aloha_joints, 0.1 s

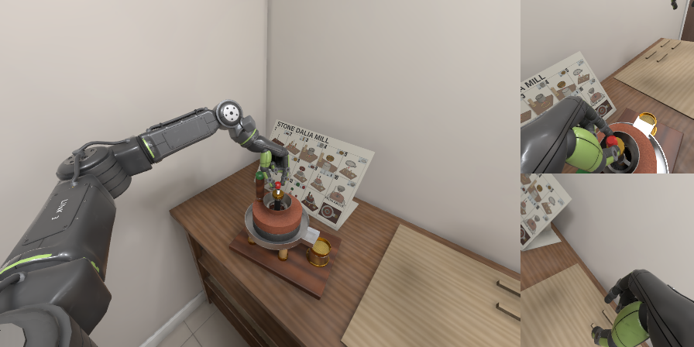R joints 94 61 -70 105 75 -83 38, 518 -282 324, 0 0 -100, 100 9 0, 24, tips 15 20 124, 15 74 125, 6 43 74, -10 40 66, -21 39 59. L joints 86 54 -77 82 114 -67 -7, 535 214 253, -25 -30 -92, -78 63 0, 6, tips 16 -31 124, 16 -60 126, 6 -44 68, -10 -41 60, -22 -40 54. Torso joints 451. Base. Head 28 36. Camera 101 41 617, 72 38 -58, 47 -89 0
[1.504, 0.942, -1.338, 1.432, 1.981, -1.167, -0.123, 0.06, 0.016, -0.031, 0.124, 0.016, -0.060, 0.126, 0.006, -0.044, 0.068, -0.010, -0.041, 0.060, -0.022, -0.040, 0.054, 1.638, 1.062, -1.221, 1.831, 1.306, -1.447, 0.656, 0.25, 0.015, 0.020, 0.124, 0.015, 0.074, 0.125, 0.006, 0.043, 0.074, -0.010, 0.040, 0.066, -0.021, 0.039, 0.059, 0.451, 0.000, 0.000, 0.000, 0.484, 0.621]

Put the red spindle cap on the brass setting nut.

[1.504, 0.940, -1.338, 1.436, 1.979, -1.164, -0.118, 0.00, 0.016, -0.035, 0.123, 0.016, -0.055, 0.125, 0.006, -0.044, 0.068, -0.010, -0.042, 0.060, -0.021, -0.041, 0.054, 1.638, 1.062, -1.221, 1.831, 1.306, -1.446, 0.656, 0.25, 0.015, 0.019, 0.124, 0.015, 0.074, 0.125, 0.006, 0.044, 0.074, -0.010, 0.040, 0.066, -0.021, 0.039, 0.059, 0.451, 0.000, 0.000, 0.000, 0.484, 0.621]
